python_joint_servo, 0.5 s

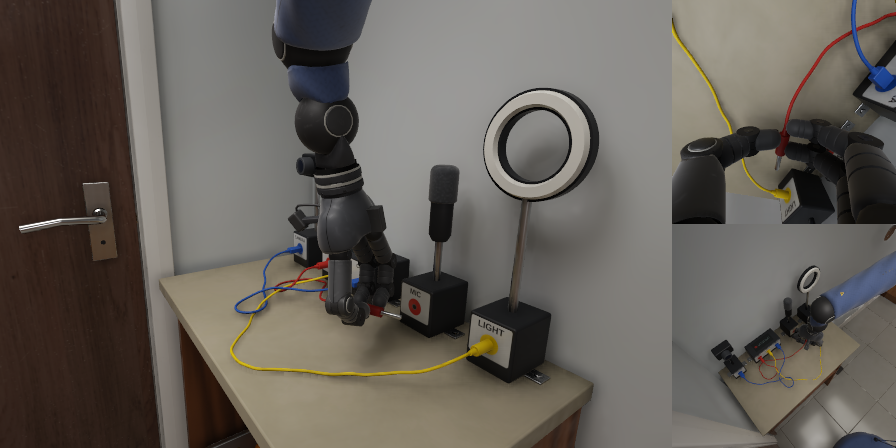R joints 108 22 -119 104 -66 -3 142, 801 -71 56, 23 -6 -97, 86 47 17, 4, tips 0 -15 158, 15 12 159, -15 12 160. Torso joints 711. Base. Camera 478 -466 304, 55 80 -23, 83 -56 2
arm.servo_j([1.877, 0.383, -2.075, 1.815, -1.155, -0.060, 2.483])
arm.gripper.move(0.004)
arm.move_thumb(0.000, -0.015, 0.158)
arm.move_index(0.015, 0.012, 0.159)
arm.move_middle(-0.015, 0.012, 0.160)
torso.move(0.711)
base.move(0.000, 0.000, 0.000)

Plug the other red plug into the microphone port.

arm.servo_j([1.893, 0.462, -2.099, 1.888, -1.020, -0.111, 2.102])
arm.gripper.move(0.000)
arm.move_thumb(0.000, -0.006, 0.153)
arm.move_index(0.015, 0.005, 0.156)
arm.move_middle(-0.015, 0.002, 0.155)
